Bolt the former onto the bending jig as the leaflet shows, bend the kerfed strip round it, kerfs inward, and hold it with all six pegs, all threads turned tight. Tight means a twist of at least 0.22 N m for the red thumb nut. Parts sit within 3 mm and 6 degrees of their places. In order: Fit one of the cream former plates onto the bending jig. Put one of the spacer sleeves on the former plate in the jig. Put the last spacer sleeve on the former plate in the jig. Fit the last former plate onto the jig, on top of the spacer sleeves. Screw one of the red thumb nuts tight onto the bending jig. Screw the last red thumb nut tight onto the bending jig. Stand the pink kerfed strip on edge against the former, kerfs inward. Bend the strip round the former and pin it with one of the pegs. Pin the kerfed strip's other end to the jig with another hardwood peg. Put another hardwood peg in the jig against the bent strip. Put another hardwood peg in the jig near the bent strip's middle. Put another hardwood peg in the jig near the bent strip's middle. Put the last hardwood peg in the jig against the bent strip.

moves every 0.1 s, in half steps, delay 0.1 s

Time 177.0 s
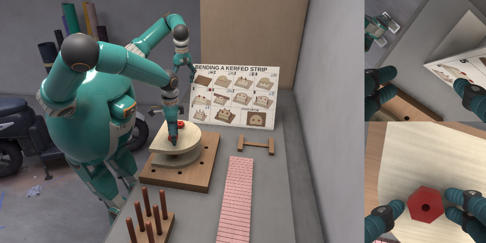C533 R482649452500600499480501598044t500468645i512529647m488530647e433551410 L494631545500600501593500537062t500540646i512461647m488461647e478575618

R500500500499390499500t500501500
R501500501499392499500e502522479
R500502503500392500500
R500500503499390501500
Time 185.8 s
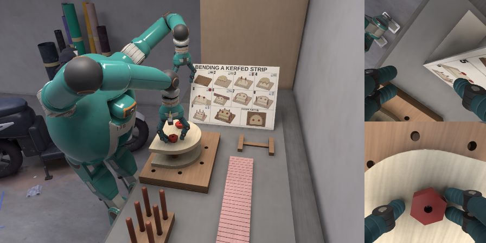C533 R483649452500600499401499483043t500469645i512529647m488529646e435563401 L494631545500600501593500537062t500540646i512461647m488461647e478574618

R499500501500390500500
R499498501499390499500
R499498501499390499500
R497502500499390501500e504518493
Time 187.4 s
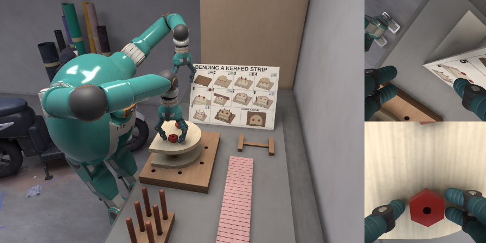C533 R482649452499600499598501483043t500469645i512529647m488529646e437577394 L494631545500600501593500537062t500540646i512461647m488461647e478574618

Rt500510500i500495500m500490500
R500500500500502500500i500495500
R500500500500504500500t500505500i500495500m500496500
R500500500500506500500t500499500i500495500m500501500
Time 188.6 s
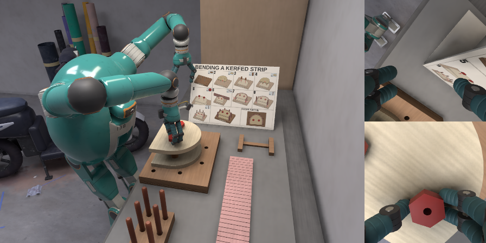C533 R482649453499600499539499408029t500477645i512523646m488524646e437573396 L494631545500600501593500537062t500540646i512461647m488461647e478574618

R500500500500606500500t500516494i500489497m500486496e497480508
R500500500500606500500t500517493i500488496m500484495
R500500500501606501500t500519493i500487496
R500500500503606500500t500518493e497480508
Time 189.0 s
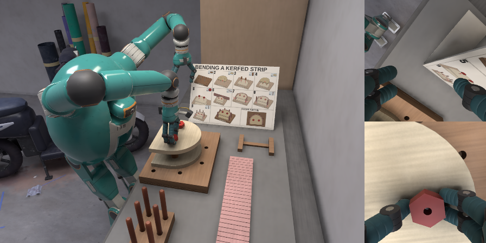C533 R482649453499600498461498408029t500477645i512523646m488524646e436569398 L494631545500600501593500537062t500540646i512461647m488461647e478574618

R500500500500606500500
R500498500500606500500
R501498501500606500500
R501498501500606500500e495474515
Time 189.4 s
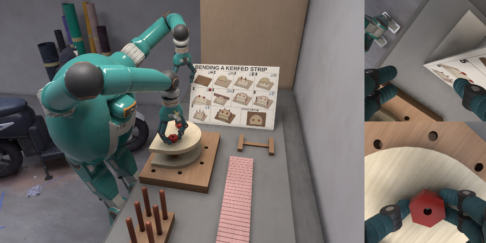C533 R483649452499600499406499465029t500477645i512523646m488524646e435565400 L494631545500600501593500537062t500540646i512461647m488461647e478574618

R501498501501606499500
R500498503501606499500
R501498501503604500500e495474518
R501498501503604500500
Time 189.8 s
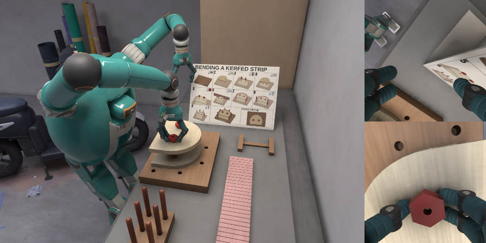C533 R482649452499600499410500543029t500477645i512523646m488524646e435560403 L494631545500600501593500537062t500540646i512461647m488461647e478575618

R501498504500606500500
R501498504500606500500
R501498504501606499500
R503498503501606499500
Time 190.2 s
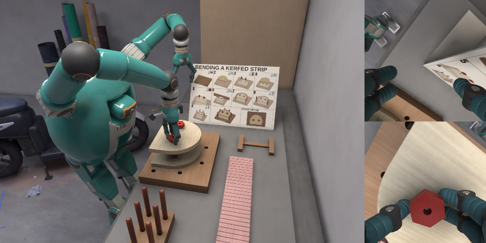C533 R482650451499600498468501595029t500477645i512523646m488524646e434554407 L494631545500600501593500537062t500540646i512461647m488461647e478574618

R504498504501606499500e496470534
R504498504501604499500
R504498504501598499500
R503498506503590500500e496460559
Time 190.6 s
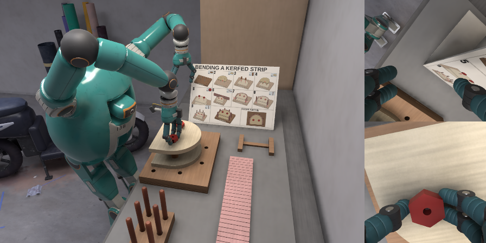C533 R481650451499600498545502589029t500477645i512522646m488524646e433548414 L494631545500600501593500537062t500540646i512461647m488461647e478575618

R504498504501564499500e495456571
R506498503500530497500
hold
hold
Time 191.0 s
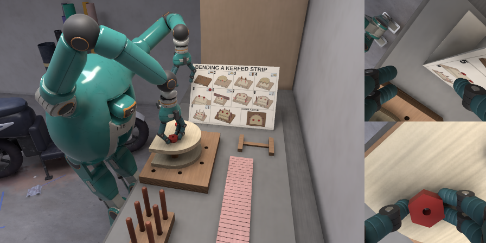C533 R481650452499600498575502566029t500476645i512522646m488523646e432541425 L494631545500600501593500537062t500540646i512461647m488461647e478574618

R501500499500500500500
hold
hold
hold
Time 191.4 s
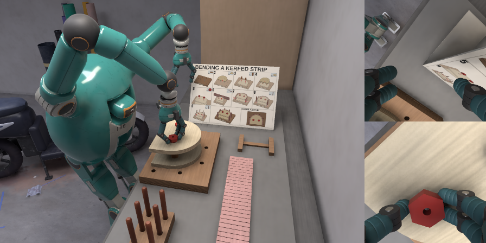C533 R481650452499600498576502565029t500477645i512522646m488523646e432541425 L494631545500600501593500537062t500540646i512461647m488461647e478574618

hold
R500500500500500500500
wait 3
R503498500500496500500t500512496i500492498m500490497
R506498503501492499500t500503499i500498499m500498499
R506498503501490499500t500499500i500501500m500501500
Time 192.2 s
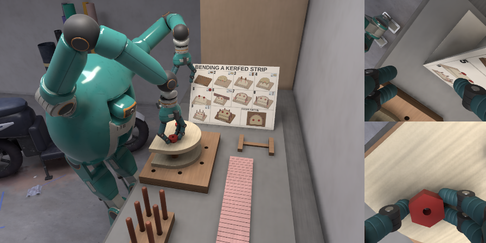C533 R481650452499600498575502567030t500476645i512522646m488523646e432541425 L494631545500600501593500537062t500540646i512461647m488461647e478574618

R504498502501484499500t500499500i500503500m500503500
R504498502500468500500t500498500i500504500m500504500
R503500500499450499500t500497499i500506500m500505500
R501500499499426499500t500497499
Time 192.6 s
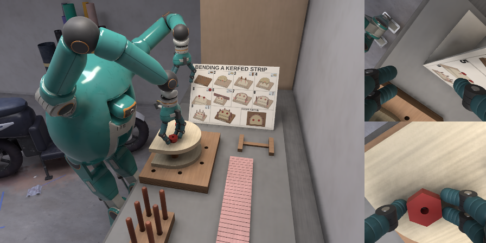C533 R482649452499600499561502579038t500471646i512526646m488527646e432542423 L494631545500600501593500537062t500540646i512461647m488461647e478574618

R501500499500406500500t500498500e506538445
R501502499500400500500
R500502497499400499500m500501500
R500500500497398500500i500501500
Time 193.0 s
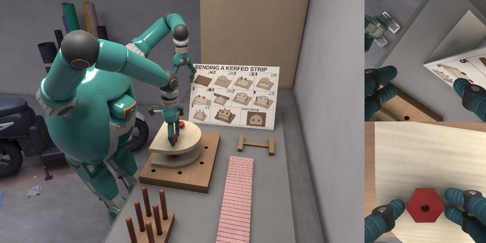C533 R482649452500600499496501600043t500469645i512529646m488529646e433549413 L494631545500600501593500537062t500540646i512461647m488461647e478574618

R501500501499398501500
R501500501500398500500
R500500500499398499500
R500500500499398499500
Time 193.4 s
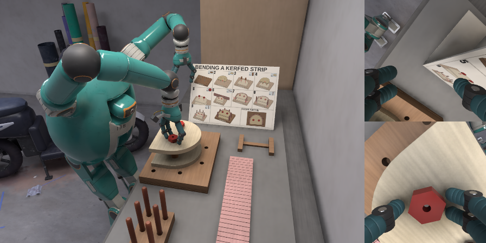C533 R483649452500600499427500568044t500468645i512530646m488530646e434555406 L494631545500600501593500537062t500540646i512461647m488461647e478574618

R500502503500398500500e505522485
R501502501500398500500
R501500501499398499500
R499500501499398499500
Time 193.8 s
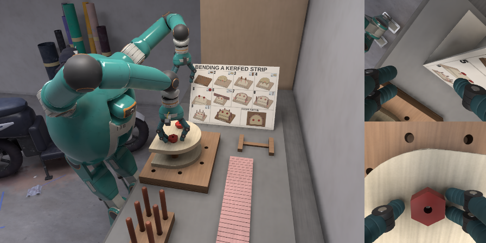C533 R483649452499600499400499497044t500468645i512530646m488530646e435561402 L494631545500600501593500537062t500540646i512461647m488461647e478574618

R499500501499398501500e505518490
R499500501499398501500
R499500501500398500500
R497500500500398500500e500516489
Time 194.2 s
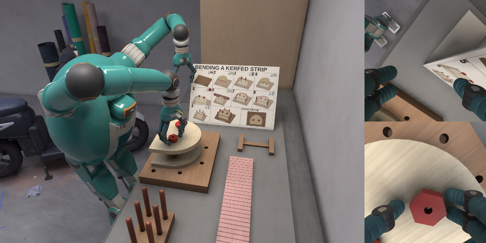C533 R482649453499600499431498428044t500468645i512530646m488530646e436565400 L494631545500600501593500537062t500540646i512461647m488461647e478575618

R497500500499398499500
R499500501499398499500
R499502501500398500500e502518490
R499500499500398500500
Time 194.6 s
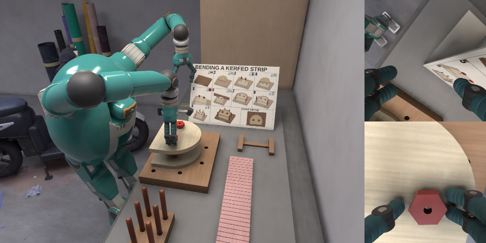C533 R482649453499600498501498400044t500468645i512530646m488530646e436570397 L494631545500600501593500537062t500540646i512461647m488461647e478575618

R499500499500398500500
R499502499500398500500e502516493
R499500499500396500500
R499500499500396500500
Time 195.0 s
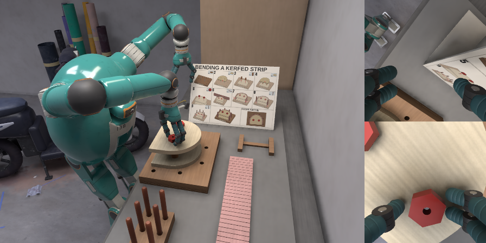C533 R482649453500600499571499430044t500468645i512530646m488530646e436573395 L494631545500600501593500537062t500540646i512461647m488461647e478574618

R499502499500406500500e502512496
R499500499500442500500
R500498500500480500500
hold
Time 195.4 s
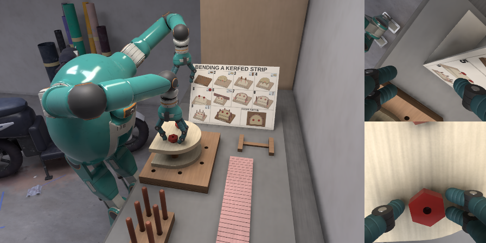C533 R482649452499600499597500478044t500468645i512530646m488530646e436576394 L494631545500600501593500537062t500540646i512461647m488461647e478574618

R500500500500500500500
Rt500504500i500496500m500496500
Rt500508500i500493500m500493500
R500500500500502500500t500506499i500496500m500496500
R500500500500504500500t500502500i500501500m500500501
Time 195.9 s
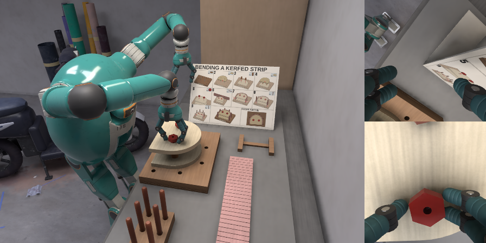C533 R482649452499600499598500478035t500474645i512526646m488526647e436576394 L494631545500600501593500537062t500540646i512461647m488461647e478574618

R499500501500506500500t500505500i500501500m500501500
R499500501500518500500t500505499i500495499m500495499
R501500501500536500500t500513495i500488497m500488496
R501500501500564500500t500520492i500482495m500481494
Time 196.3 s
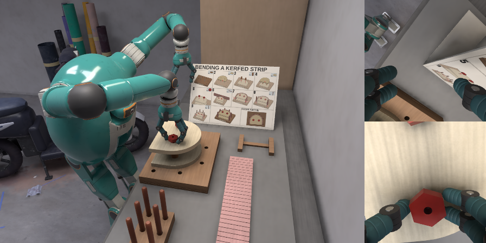C533 R481649452499600499595500467032t500477645i512526646m488526647e436576394 L494631545500600501593500537062t500540646i512461647m488461647e478574618

R501500501500592500500t500520492e501484510
R501500501500604500500t500521492i500482495
R501498501500606500500i500483495
R501498501501606501500e500480511
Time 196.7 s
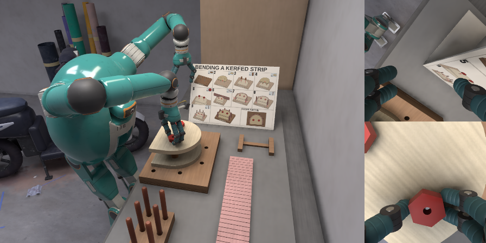C533 R482650453500600499553499415029t500478645i512525646m488524646e436573395 L494631545500600501593500537062t500540646i512461647m488461647e478574618

R503500500501606501500
R503500500500606500500
R503498500500606500500
R503498500500606500500e498478510
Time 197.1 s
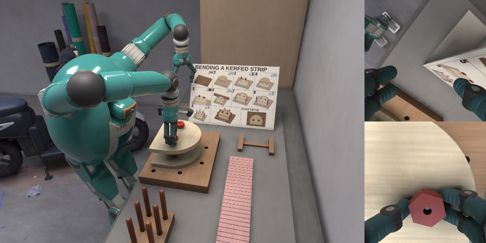C533 R482650453499600499475499403029t500478645i512525646m488524646e436569397 L494631545500600501593500537062t500540646i512461647m488461647e478575618

R503498500500606500500
R503498500501606499500e497478514
R503498500501604499500
R501498499500604500500t500519493m500484496
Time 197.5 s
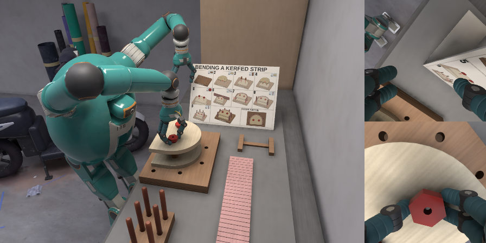C533 R482650452499600499413499451029t500478645i512525646m488524646e436565400 L494631545500600501593500537062t500540646i512461647m488461647e478574618

R501498499501606501500e495472518
R500498500501606499500
R500498500500606500500
R501498501501606501500
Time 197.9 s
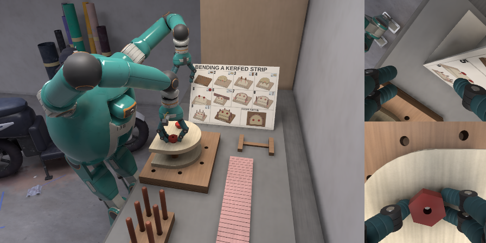C533 R482650452500600499404500528029t500478645i512525646m488524647e435560403 L494631545500600501593500537062t500540646i512461647m488461647e478575618

R501500501501606499500t500518493i500485496m500486496
R501498501501606499500
R501498501500604500500m500487496e496470528
R501498501501606501500t500517493
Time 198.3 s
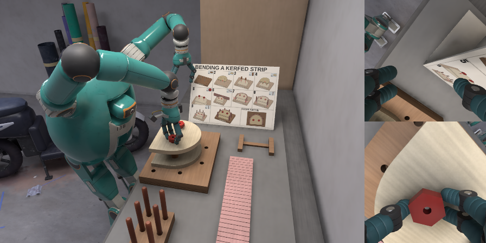C533 R482650451499600499454501589029t500477645i512525646m488524647e434555407 L494631545500600501593500537062t500540646i512461647m488461647e478575618

R500498503501606499500
R501498504501606499500
R501498504501602501500
R503498503501582501500
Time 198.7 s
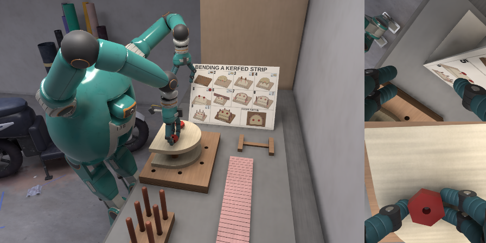C533 R482650452499600499531501595029t500477645i512524646m488523646e433549413 L494631545500600501593500537062t500540646i512461647m488461647e478574618

R503498503501564499500
R501498504501554499500e496472542
R501498504501548499500e495460571
R504498504500530500500
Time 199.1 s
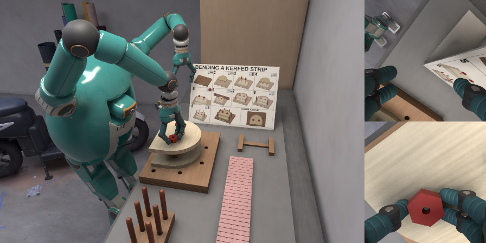C533 R481650452499600499572501569029t500476645i512523646m488523646e432544420 L494631545500600501593500537062t500540646i512461647m488461647e478574618

hold
hold
R500500500500500500500
hold
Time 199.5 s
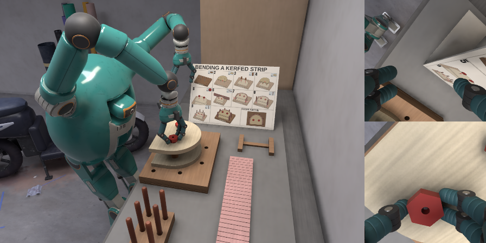C533 R481650452499600499578502562029t500476645i512523646m488522646e432541427 L494631545500600501593500537062t500540646i512461647m488461647e478574618

Rt500520493i500487496m500489497
hold
R500500500500500500500
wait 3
Rt500519493i500487496m500489497
R501498501500496500500t500509497i500494498m500495498
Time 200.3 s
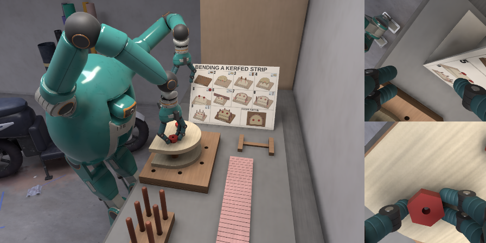C533 R481650452499600498579502562029t500476645i512523646m488523647e432540427 L494631545500600501593500537062t500540646i512461647m488461647e478574618

R503498503501494499500t500499500i500500501m500501500
R503498503501490499500t500498500i500501500m500502500
R503498503500484500500t500498500i500503500m500503500
R501500501500468500500t500498500i500504500m500504500
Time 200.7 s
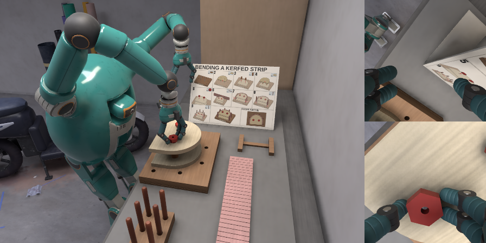C533 R481650452499600499576501565034t500473645i512524647m488524647e432541426 L494631545500600501593500537062t500540646i512461647m488461647e478574618

R501500499500450500500t500497500i500505500m500505500
R500502497499426499500t500497500e503524456
R499502499499406499500t500497500e505540438
R499500499499396501500e506550431
